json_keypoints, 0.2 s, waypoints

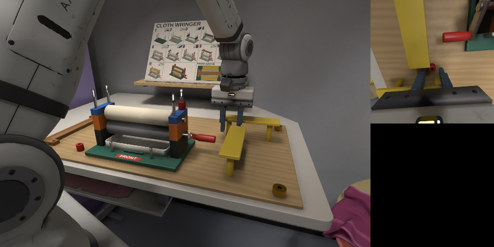R 573 -26 57, 0 1 -100, -33 94 1, 34. Camera 41 -282 299, 73 58 -36, 62 -79 -2
{"arm": {"points": [572.3, -27.3, 176.8, 581.7, -51.5, 56.5, 563.7, -0.4, 57.0]}}

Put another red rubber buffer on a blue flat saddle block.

{"arm": {"points": [573.1, -27.6, 159.5, 581.7, -51.3, 39.0, 563.7, -0.2, 39.9]}}
